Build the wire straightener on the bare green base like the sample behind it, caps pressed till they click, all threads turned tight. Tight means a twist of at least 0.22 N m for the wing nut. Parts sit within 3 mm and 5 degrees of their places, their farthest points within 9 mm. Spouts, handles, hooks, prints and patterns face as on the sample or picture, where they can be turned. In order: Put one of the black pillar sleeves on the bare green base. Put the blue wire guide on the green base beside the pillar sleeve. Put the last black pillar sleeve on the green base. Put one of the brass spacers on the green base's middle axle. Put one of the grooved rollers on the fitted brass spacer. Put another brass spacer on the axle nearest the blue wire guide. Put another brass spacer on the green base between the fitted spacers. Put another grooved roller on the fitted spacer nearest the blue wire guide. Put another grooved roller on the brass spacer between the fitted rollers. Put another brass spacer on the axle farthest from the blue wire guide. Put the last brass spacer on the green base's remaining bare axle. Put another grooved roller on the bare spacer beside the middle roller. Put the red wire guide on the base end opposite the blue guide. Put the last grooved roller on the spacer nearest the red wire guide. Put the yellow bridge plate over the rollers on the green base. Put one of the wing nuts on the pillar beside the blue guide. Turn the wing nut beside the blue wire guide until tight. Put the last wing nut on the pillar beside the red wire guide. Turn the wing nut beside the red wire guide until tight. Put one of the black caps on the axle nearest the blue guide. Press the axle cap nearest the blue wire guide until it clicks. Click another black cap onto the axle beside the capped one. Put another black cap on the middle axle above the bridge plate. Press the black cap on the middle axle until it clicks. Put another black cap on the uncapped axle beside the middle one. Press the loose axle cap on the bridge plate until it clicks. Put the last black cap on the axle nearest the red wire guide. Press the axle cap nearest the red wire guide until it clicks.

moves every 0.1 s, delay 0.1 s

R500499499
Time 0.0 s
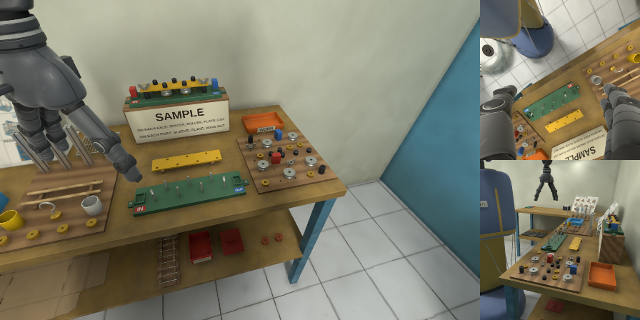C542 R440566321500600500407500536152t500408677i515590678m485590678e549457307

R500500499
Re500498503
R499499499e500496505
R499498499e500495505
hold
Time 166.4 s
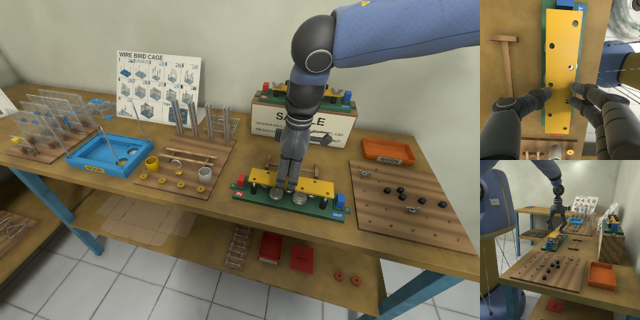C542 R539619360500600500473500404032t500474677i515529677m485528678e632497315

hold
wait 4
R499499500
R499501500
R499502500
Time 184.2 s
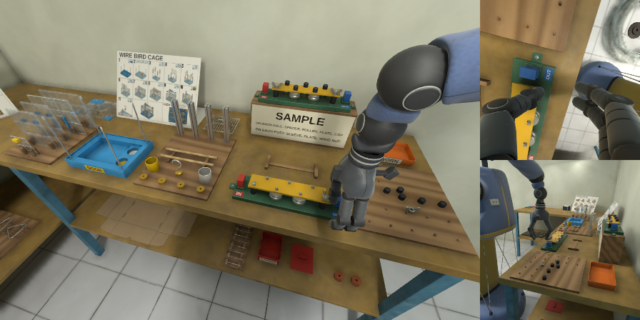C542 R567624333500600500490500401051t500462677i515536678m485535678e653491291

R480499508t500503500e485499515
R485499515t500501500e489501513
R492500518t500499500
R500499519t500497501
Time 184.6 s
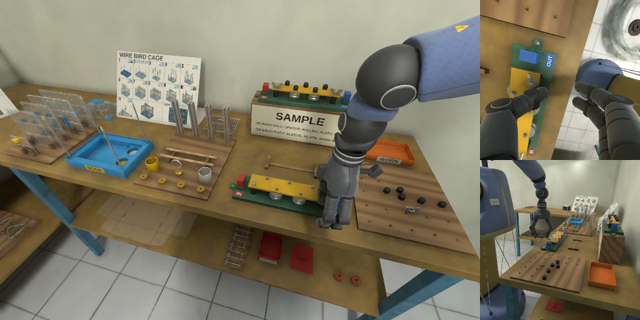C542 R560625338500600500490500401045t500467676i515536678m485535678e648490297

R507499518t500496501
R513499513t500495501
R517499507t500495501
R518499499
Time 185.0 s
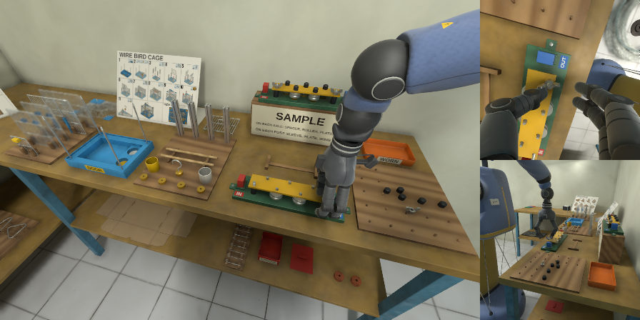C542 R565625344500600499490499400049t500464677i515536678m485535678e650492295

R517499493t500497500e514500484
R513499486
R507498481
R499499479t500502499
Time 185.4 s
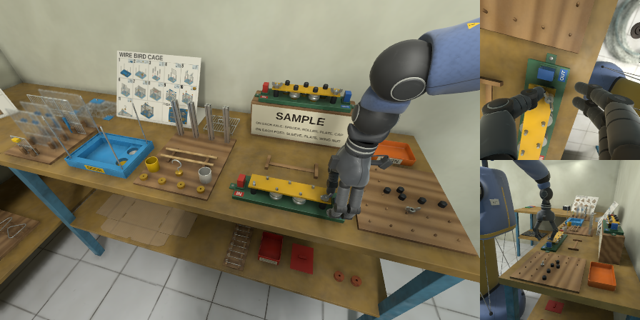C542 R571624340500600500490500401054t500459677i515536678m485535678e655491289

R492499481t500504499
R486499485t500505499
R481499490t500506500
R479499498t500505500
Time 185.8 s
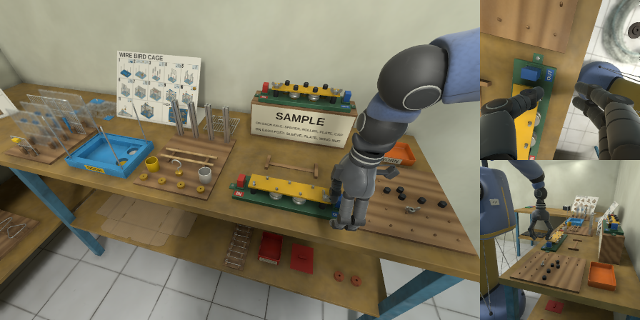C542 R567624333500600500489500401051t500462676i515536678m485535678e654491291

R479499505t500504500e486498515
R483499513t500501500e487499514
R489499517e491501511
R497500519t500497500
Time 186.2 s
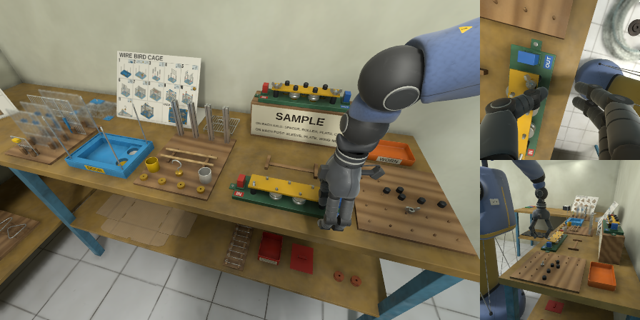C542 R560625338500600500490500401046t500467676i515536678m485535678e648490297

R504499519
R511499515t500495501
R516499510t500495501
R518499502
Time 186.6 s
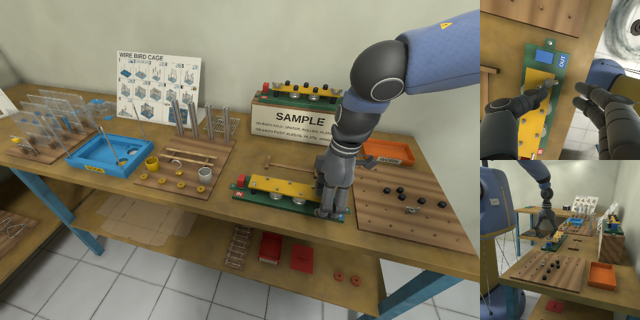C542 R565625344500600499490499400049t500464676i515536678m485535678e650491296

R518499495t500497500
R515499488e513500484
R509498483
R502498480
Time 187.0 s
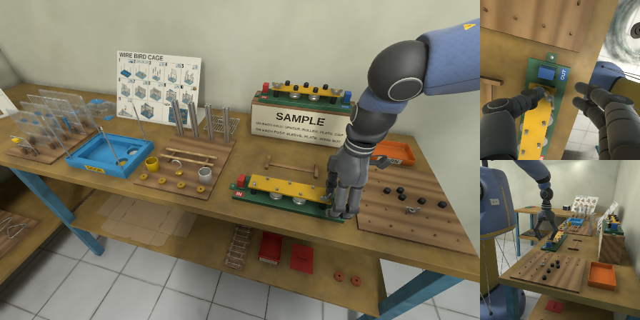C542 R571625341500600500490500401053t500460677i515536678m485535678e655491290

R495499480t500503500
R488499483t500504500
R483499488t500505500
R479499495
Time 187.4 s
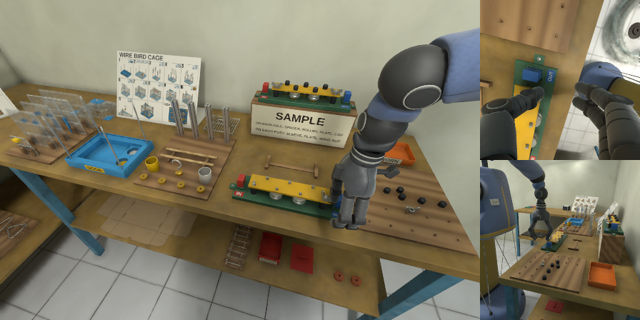C542 R567624333500600500490500401052t500461677i515536678m485535678e654491290

R478499502t500504499
R481499510e487499514
R486500516e489500512
R494499519
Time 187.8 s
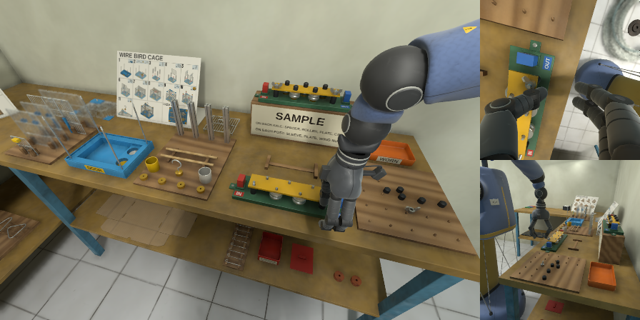C542 R561624336500600500490500401046t500467676i515536678m485535678e648489296

R501499518t500497501
R507499514t500496501
R509499509t500495501
R506499504t500495501
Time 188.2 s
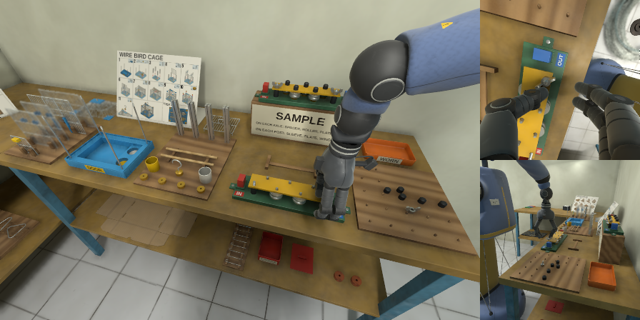C542 R563624343500600499490499401047t500466676i515536678m485535678e649491297

R502499501t500495501
hold
hold
R501499499t500497500
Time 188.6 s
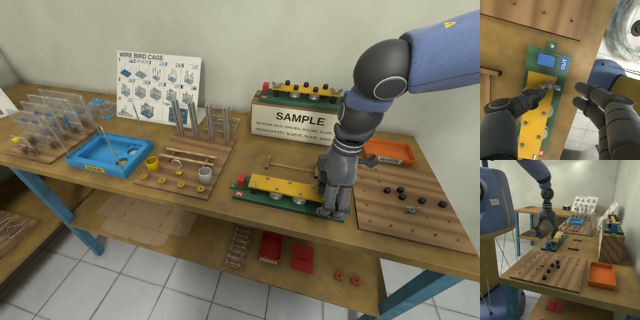C542 R563624343500600500490500400050t500462677i515536678m485535678e649491296

R503498500t500498500
R504498500
R504499500
R505499500
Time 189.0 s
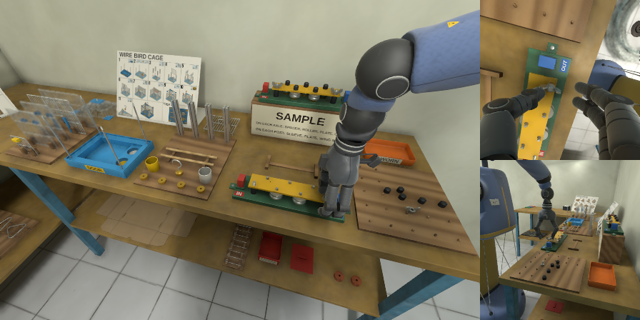C542 R565624344500600500490500400052t500461677i515536678m485535678e650491295

R506499500t500500501
R506499499t500501500
R505499498
R505499497
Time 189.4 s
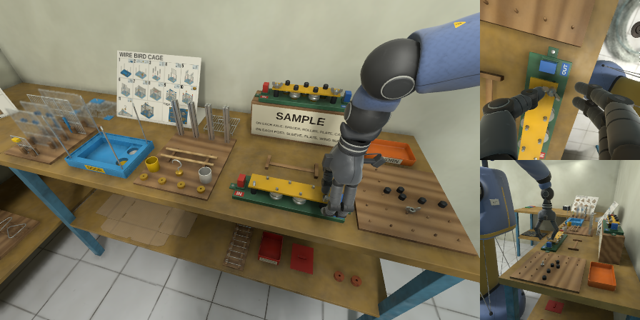C542 R567624344500600500490500400052t500461677i515536678m485535678e652491294

R505499496t500502500e504499495
R498499501t500503499e500502502
Rt500504499
Rt500504499
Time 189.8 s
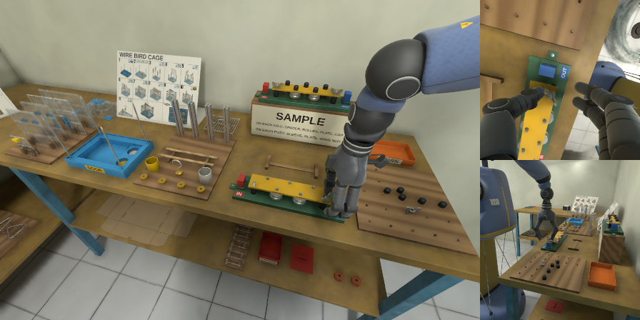C542 R568625344500600500490500400051t500462677i515536678m485535678e652492294

hold
hold
hold
R500498497
R501498495
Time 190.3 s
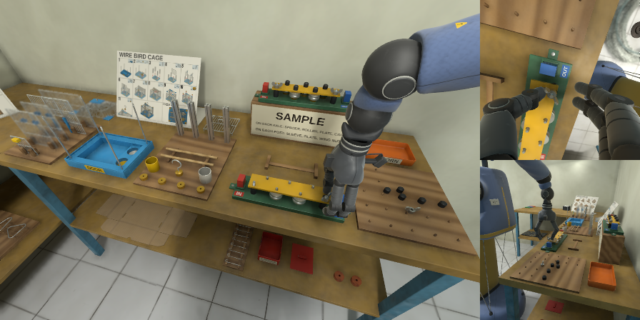C542 R568624344500600500490500401051t500462677i515536678m485535678e652492293

R502499493
R502499492
R503499491t500505500
R503499490t500507499
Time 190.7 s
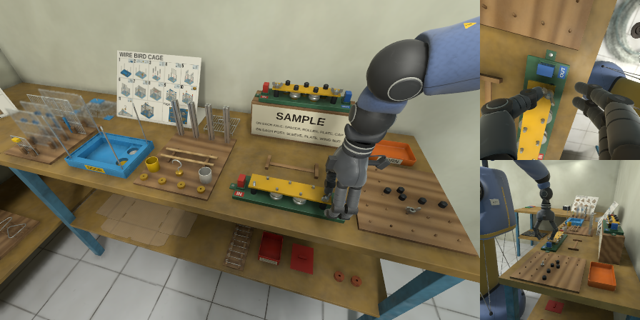C542 R569624341500600500490500400055t500457677i515536678m485535678e654492292

R503499490t500510499
R503500490t500512498
Rt500515498
Rt500517497
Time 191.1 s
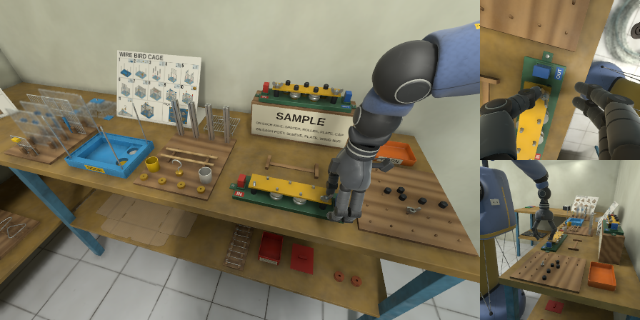C542 R569624339499600500491500400058t500455678i515536678m485535678e655492290

Rt500518497
Rt500520496
Rt500521496
R501500493t500522495
R500500490t500523495
R500500489t500524495
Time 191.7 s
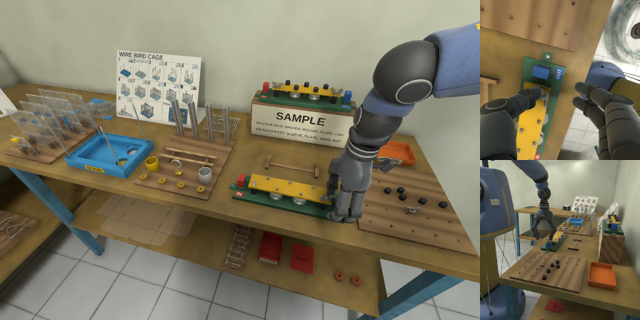C542 R569624339500600501491501400057t500455678i515536678m485535678e655492290

Rt500526494
R500500491t500528494
Rt500529493
Rt500530492
R501500494t500513497i500498500m500499500
R501499501t500514496i500492498m500492498
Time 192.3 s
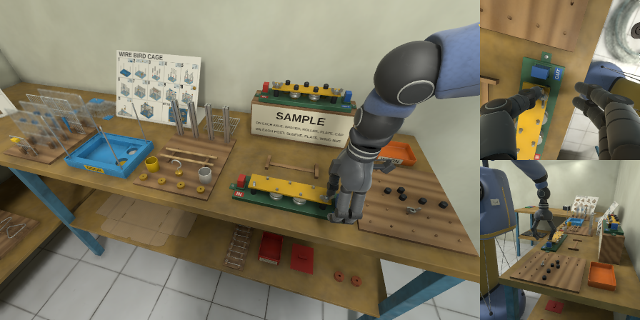C542 R569624338500600501491501400058t500455678i515536678m485535678e655492289

R501499508t500524494i500484496m500484496
R501499509t500534490i500477493m500477493
R501497507500502499500t500528491i500483495m500483495
R504490501500505499500t500498502i500512504m500513504e502494493
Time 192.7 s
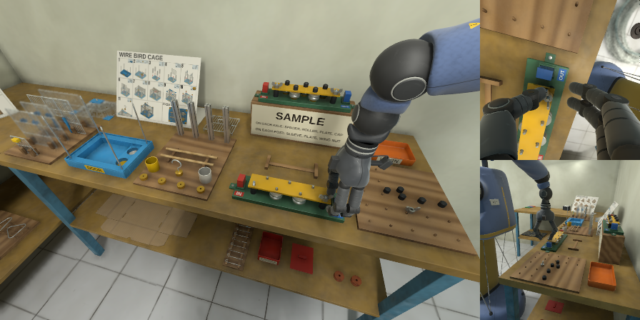C542 R570624343500600500490500400025t500469675i515517673m485517673e654492292

R511483498500511500500t500493503e508493483
R524483497501521500500t500491503e518499476
R535490500500529500500t500496501i500507501m500507501e524506474
R540496503500533500500e525510474
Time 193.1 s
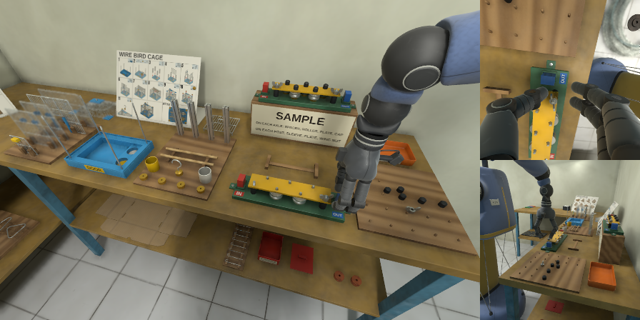C542 R580619343500600500463500407046t500464677i515532678m485533678e660491283

R540498504500534499500t500501500e524511475
R540498502500534499500e522511475
R540498501500534499500e521512475
R540498501500533499500e520512475
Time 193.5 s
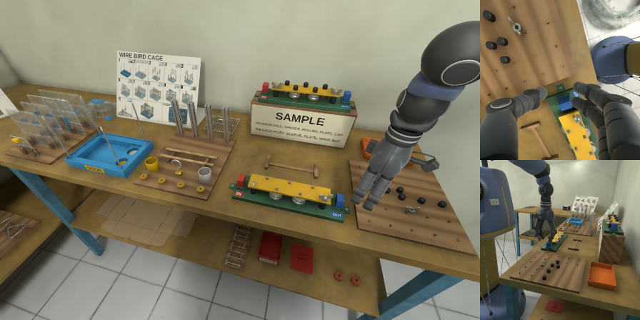C542 R595619344499600500426500432046t500465677i515533678m485533678e669495272

R540498501500533499500e519512476
R540498502500534499500e517512478
R540500502500534499500e516513479
R540501502500533499500e515513480
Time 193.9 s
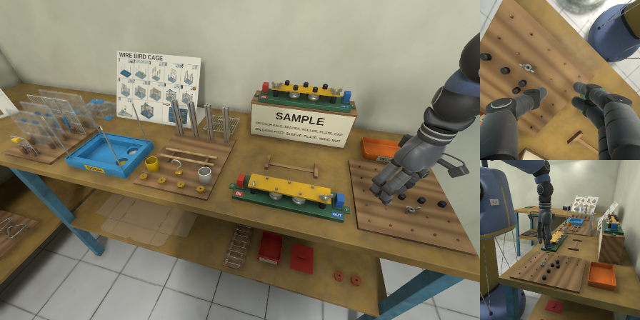C542 R615618345500600500402500482046t500465677i515533678m485533678e677500262

R539503501500532499500e514514482
R536508501500531499500e513516486
R529513501500527500500e511516490
R515515500500515499500
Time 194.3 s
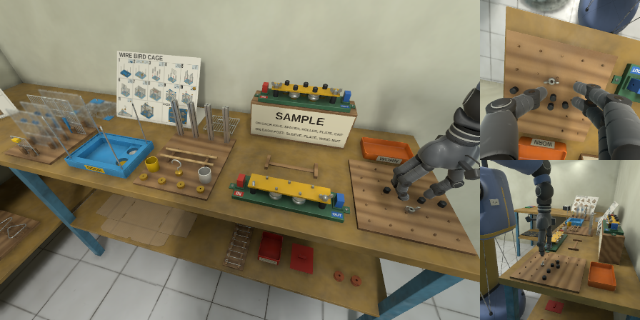C542 R629622346500600500403500523046t500465677i515533678m485533678e682506256

R504513500
R498508500
R498503500
hold
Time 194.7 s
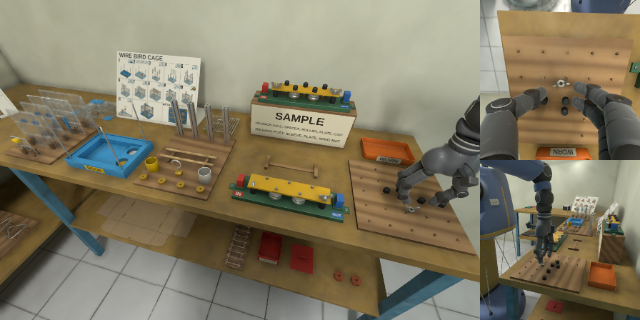C542 R632627346501600500405501531046t500465677i515533678m485533678e683508256

hold
R498505499
R497512500
R497516500
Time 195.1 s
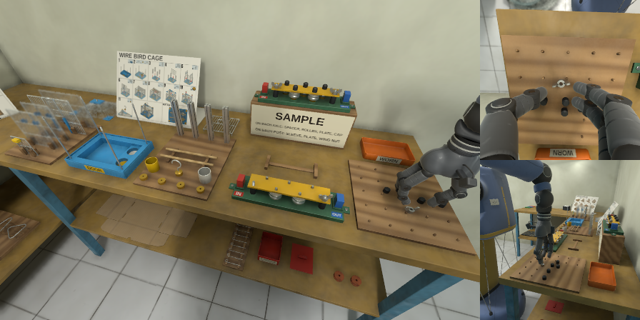C542 R632629346501600500405501531046t500465677i515533678m485533678e683510258

R498514500
R499508499
hold
hold
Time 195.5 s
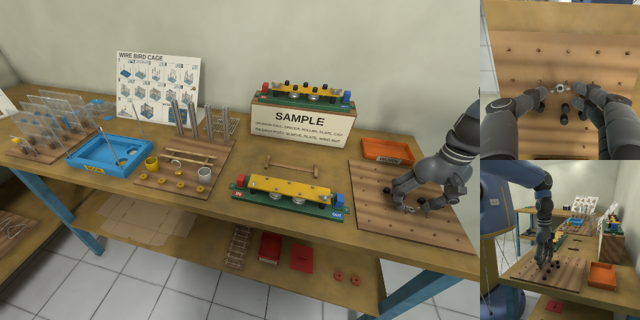C542 R632634346501600500405501531046t500465677i515533678m485533678e683512258

hold
hold
R499499499500500501500t500506500i500494500m500495500
hold
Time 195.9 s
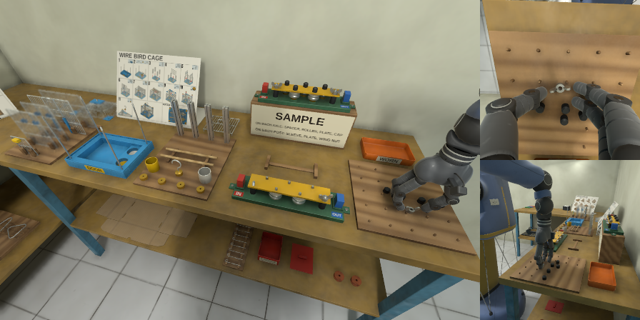C542 R632634346500600500405500531041t500468677i515531678m485531678e684512258

Rt500506500m500495500
Rt500506500i500494500m500495500
Rt500501499i500499500m500495500
Rm500495500
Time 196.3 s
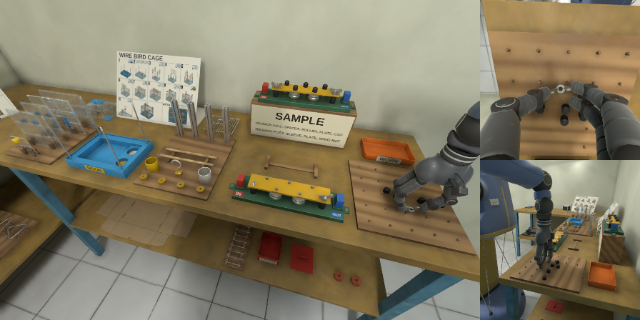C542 R632634346500600500405500531034t500471677i515529679m485526678e684512258

Rm500495500
Rm500495500
Rm500495500
Rm500495500
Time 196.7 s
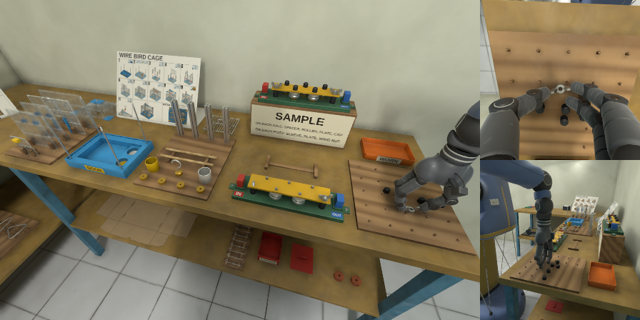C542 R632634346500600500405500531031t500470677i515529679m485520678e684513258

Rm500495500
Rm500495500
Rm500495500
Rm500495500
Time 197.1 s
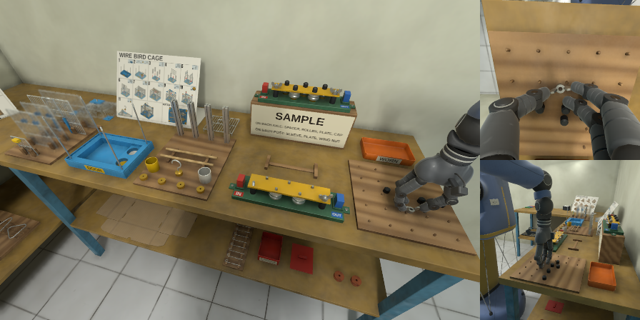C542 R632634346500600500405500531029t500470677i515529679m485515678e684513258

Rm500495500
Rm500495500
Ri500498499m500499500
Rt500504499i500495499m500499499
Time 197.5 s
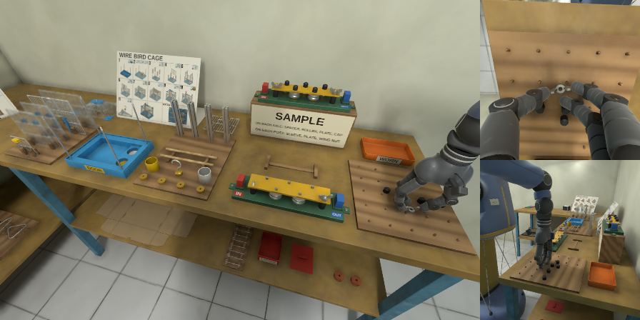C542 R632634346500600500405500531026t500470677i515529679m485509678e684513258

Rt500507498i500493498m500497498
Rt500508498i500493498m500496498
R499492500i500493498
R498482500i500492498m500497499e498491496
